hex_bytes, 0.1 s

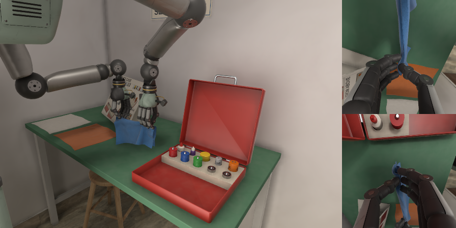R -86 343 887, 0 100 -1, -60 0 -80, 1, tips 0 -8 143, 23 6 145, 0 11 147, -23 7 145. L -241 343 998, 0 100 1, -61 1 -79, 0, tips 0 7 143, 23 -5 145, 0 -10 147, -23 -5 145. Base. Camera 481, 1 31 95, 100 -2 0

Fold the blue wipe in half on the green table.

803831846800800800FFF800800800800800800800800800800800800804824837800800800FFF800800800800800800800800800800800800800800800
